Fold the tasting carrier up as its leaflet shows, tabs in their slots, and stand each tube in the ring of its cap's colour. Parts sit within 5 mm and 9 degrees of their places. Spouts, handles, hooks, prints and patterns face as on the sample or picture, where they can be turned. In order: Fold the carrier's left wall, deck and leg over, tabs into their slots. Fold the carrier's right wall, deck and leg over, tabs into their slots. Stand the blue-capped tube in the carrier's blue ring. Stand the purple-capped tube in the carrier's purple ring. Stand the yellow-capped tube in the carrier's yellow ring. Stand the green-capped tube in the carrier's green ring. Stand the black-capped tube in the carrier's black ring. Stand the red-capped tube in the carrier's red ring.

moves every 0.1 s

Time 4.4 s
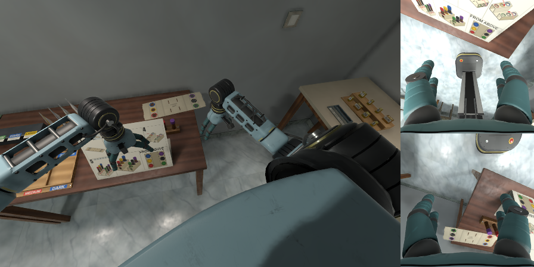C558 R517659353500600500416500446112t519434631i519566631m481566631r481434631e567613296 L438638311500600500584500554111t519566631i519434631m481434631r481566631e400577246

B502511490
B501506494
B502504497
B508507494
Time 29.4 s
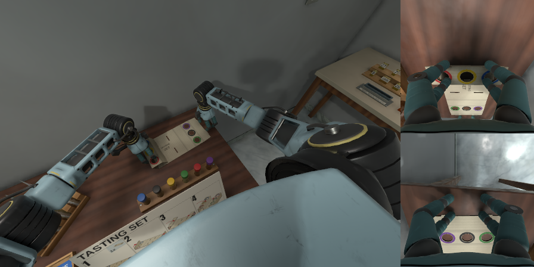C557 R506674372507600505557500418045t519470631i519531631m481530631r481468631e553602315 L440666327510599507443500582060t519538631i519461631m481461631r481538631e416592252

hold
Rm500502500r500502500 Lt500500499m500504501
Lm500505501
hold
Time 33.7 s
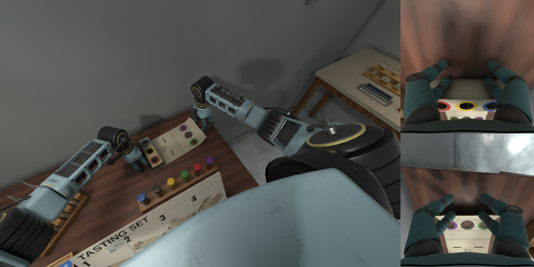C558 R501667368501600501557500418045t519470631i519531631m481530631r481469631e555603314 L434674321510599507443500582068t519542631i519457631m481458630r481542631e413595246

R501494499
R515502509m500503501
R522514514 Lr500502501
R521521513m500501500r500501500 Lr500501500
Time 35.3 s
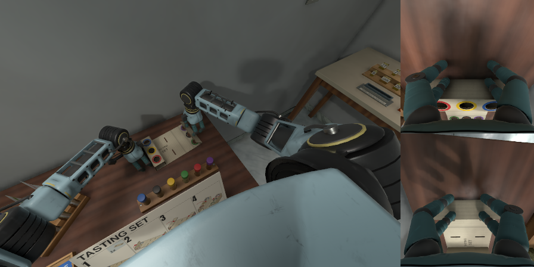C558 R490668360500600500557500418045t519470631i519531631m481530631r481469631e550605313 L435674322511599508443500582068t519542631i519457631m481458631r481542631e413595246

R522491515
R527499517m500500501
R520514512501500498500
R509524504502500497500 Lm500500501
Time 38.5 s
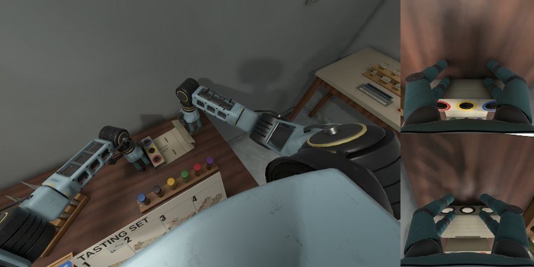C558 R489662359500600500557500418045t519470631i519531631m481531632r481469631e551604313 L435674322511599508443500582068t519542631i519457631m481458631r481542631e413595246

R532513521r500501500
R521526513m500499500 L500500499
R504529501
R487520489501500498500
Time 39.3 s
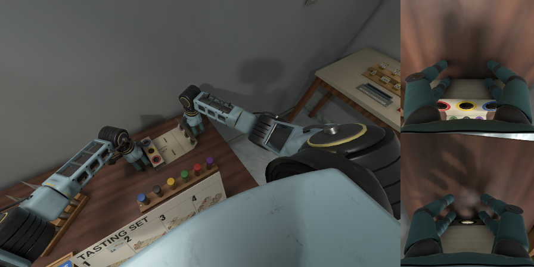C557 R489673360502600501557500418045t519470631i519531631m481531631r481469631e547606313 L435674322511599508443500582068t519542631i519457631m481458631r481542631e413595247

R483510487
R486503490 Lr500500501
R489500490m500499500
R491494492499500501500
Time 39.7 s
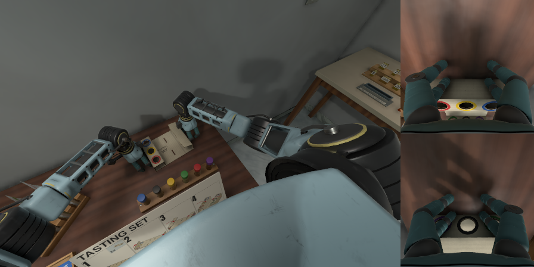C558 R485675357503600502557500418045t519470631i519531631m481531631r481470631e544607311 L434674322511599508443500582068t519542631i519457631m481458631r481542631e413595246

R492488493498499502500
R492482494498500503500
R492480493498500503500
R491481493m500500501
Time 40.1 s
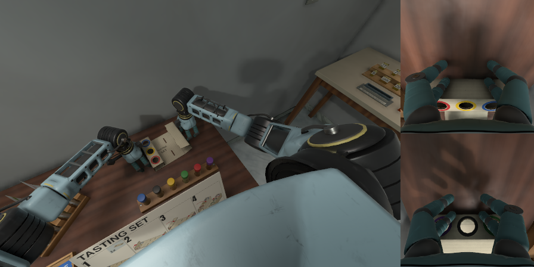C558 R484670356501600501557500418045t519470631i519531631m481530631r481469631e546606311 L434674322511599508443500582068t519542631i519457631m481458631r481542631e412595246

R492485493
hold
hold
Lr500499500
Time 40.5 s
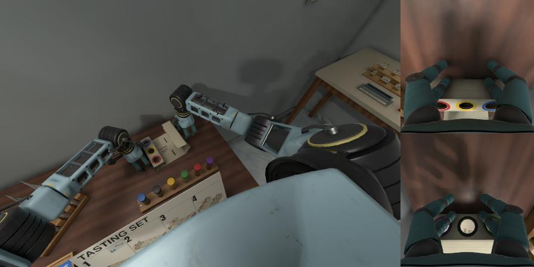C558 R482666354500600500557500418045t519470631i519531631m481530631r481470631e546606312 L435674322511599508443500582068t519542631i519457631m481458631r481542631e413595246

R499500498
hold
R503500501t500492500i500507500m500508500r500491500 Lm500500499r500500499
R512501506499500502500m500510500r500490500
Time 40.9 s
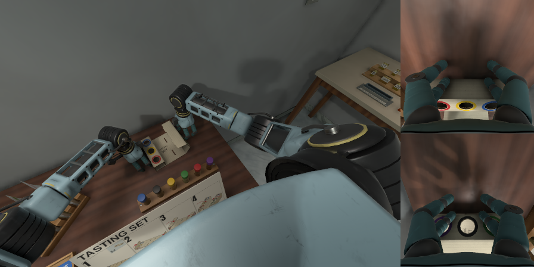C558 R482666354500600500557500418045t519469631i519531631m481530631r481469631e546606312 L435674322511599508443500582068t519542631i519457631m481458631r481542631e413595246

R521501512498500504500t500494500i500506500m500511500r500489500e513500500
R526499515497500505500m500510500r500491500
R522495513497500504500m500507499r500493500
R511489506i500501500m500500499r500501500 Lm500500501
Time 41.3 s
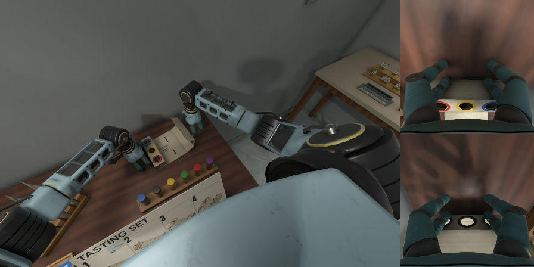C558 R489666359495600497557500418059t519462631i519537631m481542631r481458631e551605312 L435674322511599508443500582068t519542631i519457631m481458630r481542631e413595246

R497486497499500501500m500497500r500503500 Lr500500501
R483488488m500496500r500504500
R475495482500500501500
R474501481499500502500
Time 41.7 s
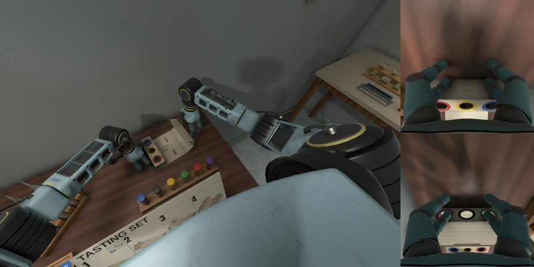C558 R486662357494600496557500418059t519462631i519538631m481540631r481461631e550605312 L435674322511599508443500582068t519542631i519457631m481458631r481542631e413595246

R479506484498500503500m500498500
R486510488497500504500r500501500
R493513493497500504500m500497501r500502500
R497513496
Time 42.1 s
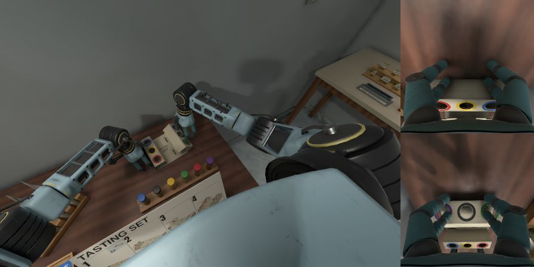C558 R480665353491599493557500418059t519462631i519538631m481539631r481461631e547607311 L435674322511599508443500582068t519542631i519457631m481458631r481542631e413595246

R498510497499500502500
R495505496m500498500 Lr500500499
R493500494r500503500
R491497492
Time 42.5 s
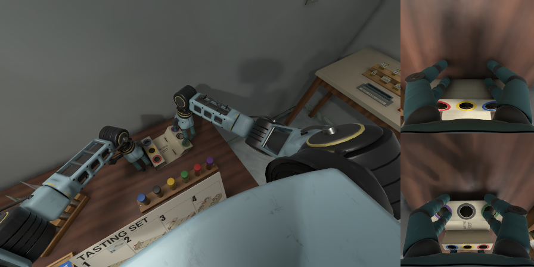C558 R478667352488599492557500418059t519462631i519538631m481538632r481461631e546607310 L435674322511599508443500582068t519542631i519457631m481458631r481542631e413595246

R489497491
R487499490r500503500 Lm500500499
R485500488m500497499
R484500487r500503500
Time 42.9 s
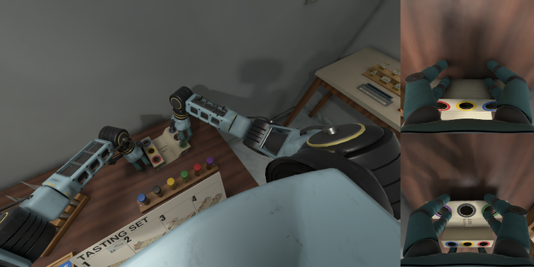C558 R475667349488599492557500418059t519462631i519538631m481539631r481461631e544608310 L435674322511599508443500582068t519542631i519457631m481458631r481542630e413595246

R483499487 Lr500500501
R486499489
Rr500505501 Li500501500m500500501
hold
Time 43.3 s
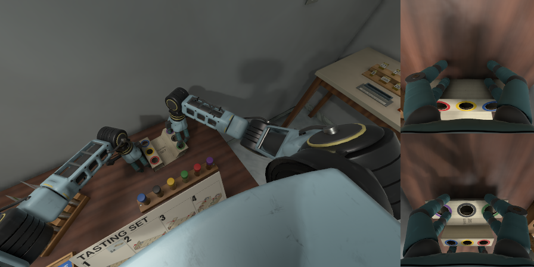C558 R472666348489599493557500418060t519462631i519538631m481539631r481460631e542608310 L433674321510599507443500582068t519542631i519457631m481458630r481542631e412595246

hold
Rr500506501
Rr500506500
R492502493t500500499
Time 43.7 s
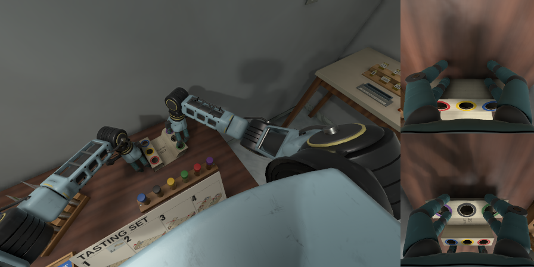C558 R472666348489599493557501418060t519462631i519538631m481539631r481461631e542608310 L433674321510599507443500582068t519542631i519458631m481458631r481542631e412595246

R491500492m500496501r500506500
R489499490
R488499490m500495501r500507500
R487499489
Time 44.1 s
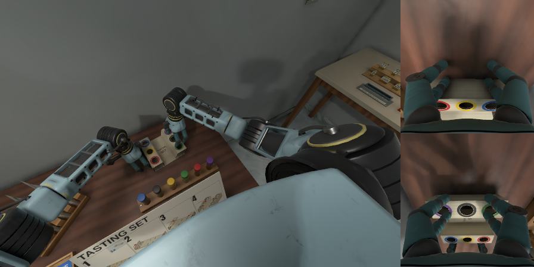C558 R470665346489599493557500418060t519462630i519538631m481539631r481461631e542608310 L433674321510599507443500582068t519542631i519458631m481458631r481542631e412595246

R487500489
R488501490t499499501r500508500
Rm500495500
hold
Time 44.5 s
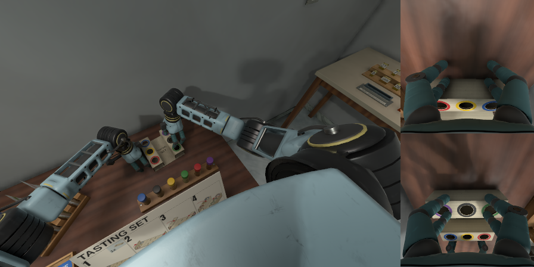C557 R468664345489599493557500418060t518462631i519538631m481539631r481461631e540608310 L434674321510599507443500582068t519542631i519458631m481458631r481542631e412595246

Rr500509500
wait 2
R501498499t500495500i500505500m500499500r500505500 L503495499m500501501
R506493502t500494500i500506500m500500499r500504500 L499490496501500498500
R513482507498500503500t500493500i500506500m500501500 L496477494502500497500
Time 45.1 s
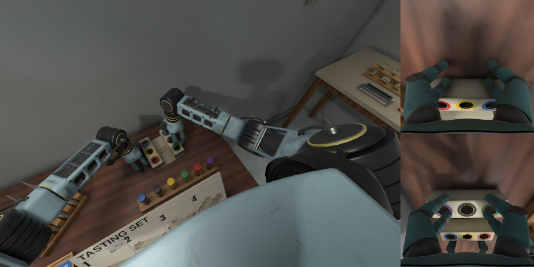C558 R469664345489599492557500418064t519460631i519540631m481539631r481462631e541608309 L434673321511599508443500582068t519542631i519458631m481458632r481542631e411595245

R518473511497500504500i500505500m500502500r500502500e514497505 L493467493503500496500
R520472512497500505500t500499500i500501500m500503500r500497500 L494465493503500495500
R517478510497500504500t500502500i500499500r500495500 L495471495503500496500m500499499
R511488507i500498500m500502500r500495500 L497482497
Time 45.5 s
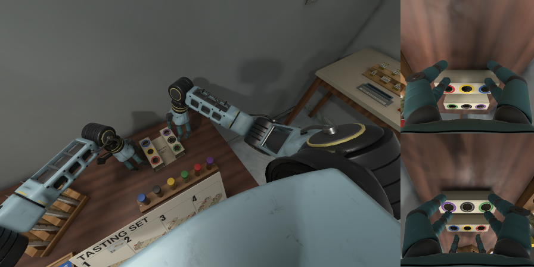C558 R474656348484598489557500418072t519456631i519544631m481540631r481462631e546607311 L432663319515598511443500582068t519542631i519458631m481459632r481542631e404593240

hold
L500498499500500499500
R501499499
hold
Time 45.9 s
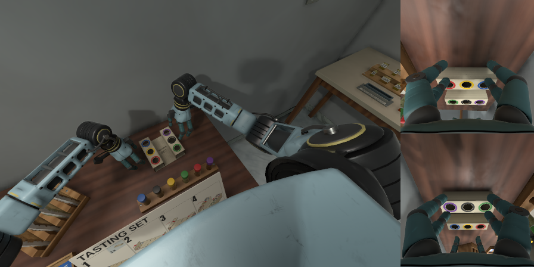C558 R476654349483598488557500418069t519457631i519542631m481542631r481459631e547606311 L431660319517598512443500582068t519542631i519458631m481458631r481542631e403592239

hold
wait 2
R501500499 L501500500
hold
R501500499
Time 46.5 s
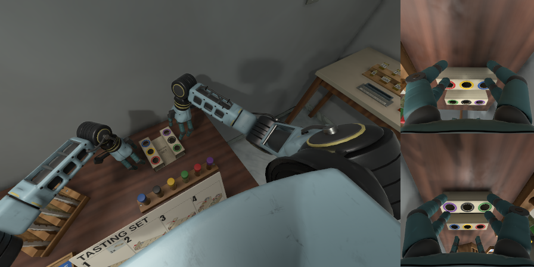C558 R476654349483598488557500418069t519457631i519542631m481542631r481459631e547606311 L432660319517598512443500582068t519542631i519458631m481458631r481542631e403592239

hold
hold
R500492499t500512500i500488500m500488500r500511500 L500490499t500488500i500512500m500512500r500489500
R501484498 L500479498
R506475492500500501500t500512500i500488500m500488500r500511500 L501463496t500488500i500512500m500512500r500489500
